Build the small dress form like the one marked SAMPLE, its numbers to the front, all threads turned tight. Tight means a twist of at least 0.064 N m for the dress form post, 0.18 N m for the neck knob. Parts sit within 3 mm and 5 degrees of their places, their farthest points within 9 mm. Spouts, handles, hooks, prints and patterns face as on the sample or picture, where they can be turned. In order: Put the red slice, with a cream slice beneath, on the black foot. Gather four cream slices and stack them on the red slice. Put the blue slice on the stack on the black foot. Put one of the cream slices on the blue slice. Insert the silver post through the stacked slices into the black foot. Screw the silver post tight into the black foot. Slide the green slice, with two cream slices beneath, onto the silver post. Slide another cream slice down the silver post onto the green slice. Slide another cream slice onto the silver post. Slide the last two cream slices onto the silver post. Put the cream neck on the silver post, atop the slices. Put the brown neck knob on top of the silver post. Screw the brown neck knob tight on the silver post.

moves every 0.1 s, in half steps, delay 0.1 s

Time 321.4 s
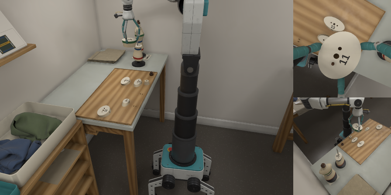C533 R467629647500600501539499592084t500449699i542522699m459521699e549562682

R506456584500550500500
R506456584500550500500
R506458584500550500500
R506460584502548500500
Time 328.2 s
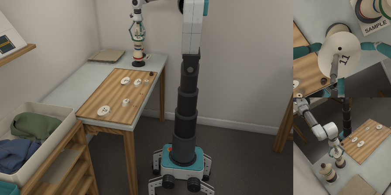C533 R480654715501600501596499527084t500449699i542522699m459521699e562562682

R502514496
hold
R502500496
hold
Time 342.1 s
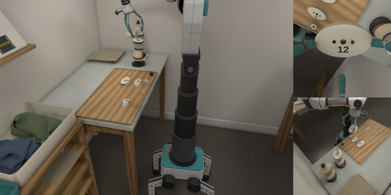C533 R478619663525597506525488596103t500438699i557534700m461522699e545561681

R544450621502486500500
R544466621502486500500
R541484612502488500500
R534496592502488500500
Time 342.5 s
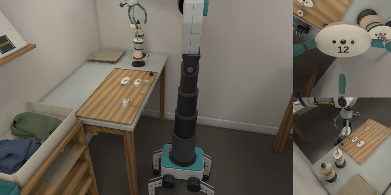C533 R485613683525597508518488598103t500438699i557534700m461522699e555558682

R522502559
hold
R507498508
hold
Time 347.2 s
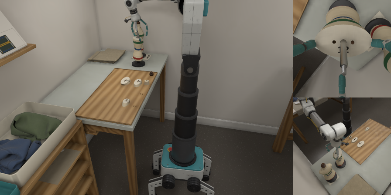C533 R485650717524597509514487598104t500437699i558535700m461522699e552564682

Rt500499500i501500500m498501500
Rt500498500i501500500m497502500
R502498496t500497500i502501500m497502500
Rt500491500i508503500m489506500
Rt500489500i510504500m482510500
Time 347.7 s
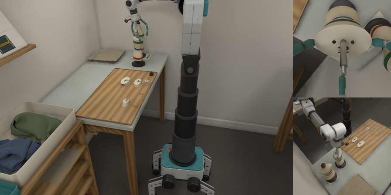C533 R485650717524597510514487598115t500432699i562537700m456526700e552564682

Rt500494500i506502500m481511500
Rt500501500i501500500
Rt500502500i498498500
Ri497498500
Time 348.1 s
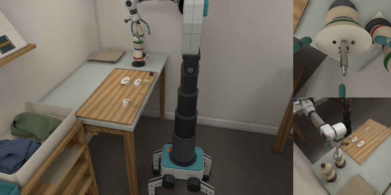C533 R485650717524597510514487598136t500427699i566538700m437536700e552564682

Ri496498500
hold
Ri498499500
hold
R502494498
R502482498
R502468498
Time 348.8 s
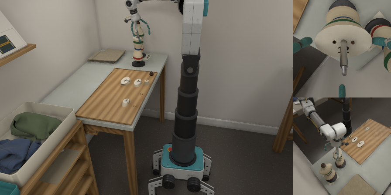C533 R485649717524597510514487598133t500427699i563537700m437536700e552563682

R502466496
R502474496t500503500i498499500m502499500
R496488494t500505500i496498500m504498500
R490498495t500505500i496498500m504498500
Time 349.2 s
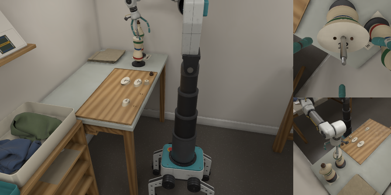C533 R485645717524597510514487598129t500430699i562536700m439535700e553563682

R490500495t500505500i496498500m504498500
R494500496t500504500i496497500m504498500
Rt500502500i499499500m502499500
Rt500510500i488493500m512493500
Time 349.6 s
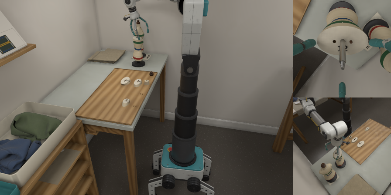C533 R483646716524597510514487598118t500435699i557533700m443533700e551563682

Rt500503500i498499500m502499500
Rt500504500i496498500m503498500
hold
Rt500501500
R502506496
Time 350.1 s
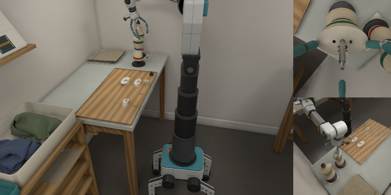C533 R483646716524597510514487598106t500441699i551530700m448530700e551563682

R502514498
R502522498
R502524498
R504522498500500500500
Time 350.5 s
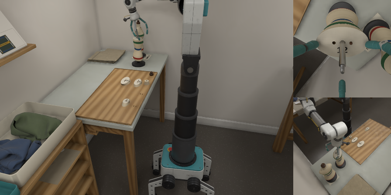C533 R483648716523597509514487598105t500441699i550531699m448530700e551564682

hold
Ri503497501
R504514500
Rt500499501
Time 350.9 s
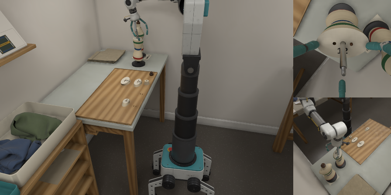C533 R483648716522597510514487598105t500441699i549532699m448530700e551564682

Ri504496502
R504498500
R504470500i505495502
R504432498
R502392496i500498500m502499500
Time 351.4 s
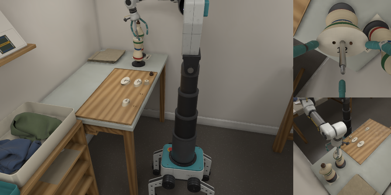C533 R483647717523597509514487598107t500440700i553527700m448530700e551563682

R501370490500502498500t500507499i488496499m510494500
R501366480t500500499i499504499m500499500
R493390454500508498500t500491500i508507499m491505500
R483430419500516500500t500484500i516510500m484510500
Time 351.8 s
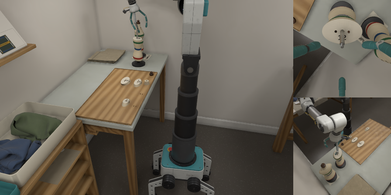C533 R483627715523597509515487598100t500443699i549528700m452527700e552559682

R476468387500524500500t500483500i515509500m484510500
R471490370500528500500t500489500i510506500
R471508364500528498500
R471526366500528498500
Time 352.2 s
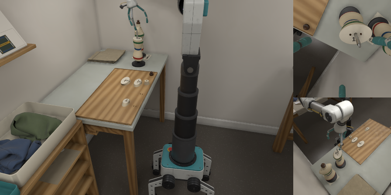C533 R479622698524597506527487595141t500423700i567538700m434538700e549560682

R474548373498526498500
R476570385498524500500
R479588395498522500500
R482598403498520500500
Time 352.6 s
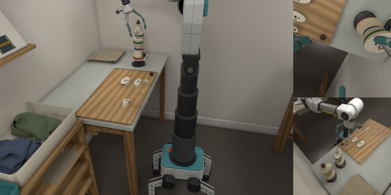C533 R474630678526597503540487591142t500422700i567539700m433539700e544564681

R482604407498518500500
R482606409500518500500e469532490
R482608411500518500500
R482608413500518502500
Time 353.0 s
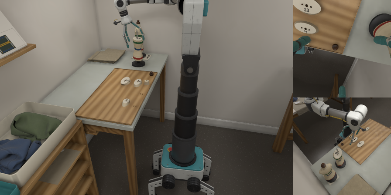C533 R471647663526596500550487586142t500422700i567539700m433539700e538570679

R482608411498518502500
R482608411498518502500
R482608413500518500500
R482608413500518500500
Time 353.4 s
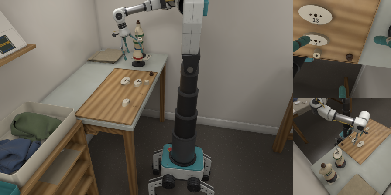C533 R467666649526597497558487580142t500422700i567539700m433539700e531578676

R482608413500518502500
R482606411500518502500
R485600421500516502500
R490590439500512502500
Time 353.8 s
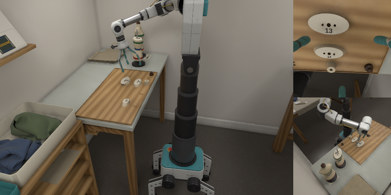C533 R464684635526596494566487574142t500422700i567539700m433539700e524588670

R493568460500508502500
R499540478
hold
hold
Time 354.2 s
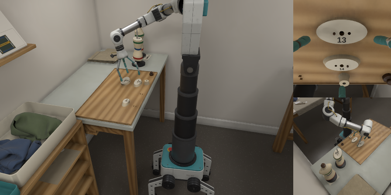C533 R463694628525597493569487571142t500422700i567539700m433539700e521592667

R502498498
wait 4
R502496500
hold
hold
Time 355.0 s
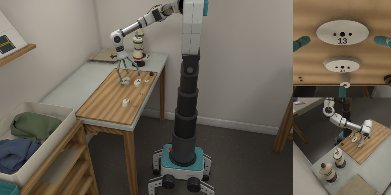C533 R463695628525597493569487571142t500422700i567539700m433539700e521592667

hold
R502516498
R502536498
R504548498
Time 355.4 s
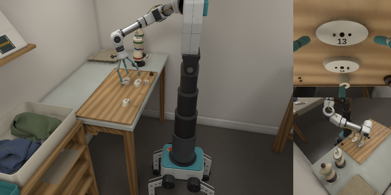C533 R463697628525597493569487571142t500422700i567539700m433539700e521593666

R502544498
R502530496
hold
R502504498500500500500
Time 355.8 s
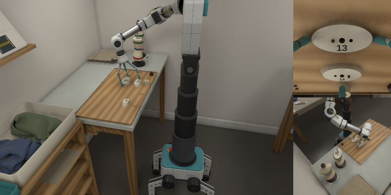C533 R463703628525597493569487571142t500422700i567539700m433539700e520596665

Rt500502500i498499500m501499500
Rt500508500i493496500m506496500
Rt500512500i490495500m509494500
Rt500512500i490494500m510494500
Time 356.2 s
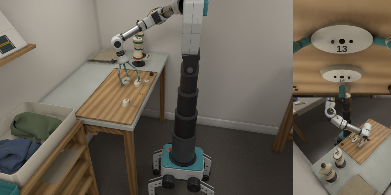C533 R463703628525597493569487571128t500430700i561536700m439535700e520596664

Rt500501500i499499500m501500500
Rt500502501i496495501m502499501
Ri495494501
Rt500506500i493493501m504498500
